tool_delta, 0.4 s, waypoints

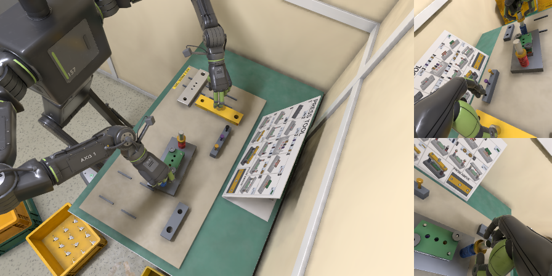R -103 846 292, 0 100 0, 84 0 -54, 18, tips 17 24 107, 17 69 108, 6 45 65, -10 42 58, -22 41 52. L 82 817 616, 0 100 0, -30 0 95, 70, tips 15 -4 124, 24 -89 126, 7 -89 125, -10 -40 66, -21 -40 59. Base. Camera 972, 6 88 46, 100 -7 0

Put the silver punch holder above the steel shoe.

R500500500500500500508t499495500i499507499m500499508r500499507l501497505 L500500500500500500501t500500500i500500500m500500500r500500499l500500500
